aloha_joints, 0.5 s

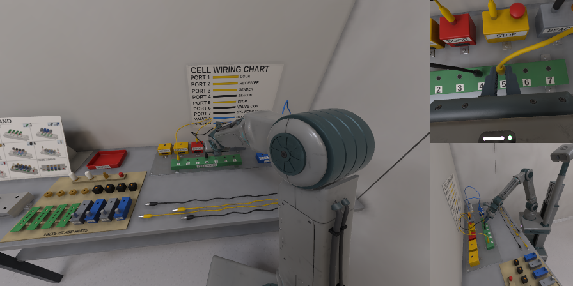R joints -29 18 8 109 -32 21 43, 557 308 93, 55 20 -81, 34 -94 -1, 13. Torso joints 374. Base. Head 14 37. Camera 8 172 579, 77 20 -61, 25 -97 0
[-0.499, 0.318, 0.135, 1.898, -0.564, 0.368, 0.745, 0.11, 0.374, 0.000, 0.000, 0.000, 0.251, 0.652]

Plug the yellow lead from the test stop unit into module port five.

[-0.512, 0.335, 0.116, 1.901, -0.584, 0.349, 0.764, 0.00, 0.374, 0.000, 0.000, 0.000, 0.250, 0.653]
